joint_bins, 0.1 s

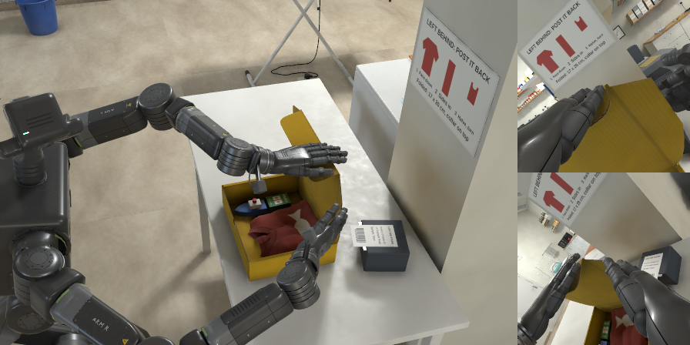R joints 88 52 -62 71 140 -53 34, 634 -201 256, -16 98 -10, 97 14 -18, 31, tips 55 104 74, 27 145 95, 4 154 100, -18 145 97, -40 123 85. L joints 116 -2 -94 65 42 -71 79, 697 -95 240, 50 0 -86, -86 -3 -50, 30, tips 55 -103 75, 26 -143 97, 5 -153 102, -18 -145 98, -40 -123 85. Torso joints 174. Base. Camera 311 -1066 1187, 19 73 -66, 97 -25 0

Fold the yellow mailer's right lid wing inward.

127 130 128 132 127 130 130 78 128 128 128 128 128 128 128 128 129 128 128 128 128 128 128 128 128 128 128 128 128 128 92 128 128 128 128 128 128 128 128 128 128 128 128 128 128 128 128 128 128 128
